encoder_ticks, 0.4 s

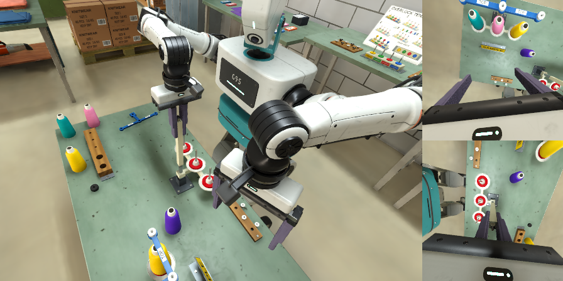R joints 116 6 -88 86 -65 96 -8, 389 41 1012, 0 0 -100, 100 1 0, 17. L joints -14 132 20 95 -49 88 -143, 409 390 1048, 0 0 -100, 34 -94 0, 128. Torso joints 275. Base. Camera 610 525 1499, -42 -58 -70, -84 53 6
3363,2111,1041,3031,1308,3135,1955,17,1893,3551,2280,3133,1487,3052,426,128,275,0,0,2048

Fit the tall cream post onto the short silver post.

3350,2114,1032,3045,1296,3120,1962,1,1893,3551,2280,3133,1487,3052,426,128,275,0,0,2048
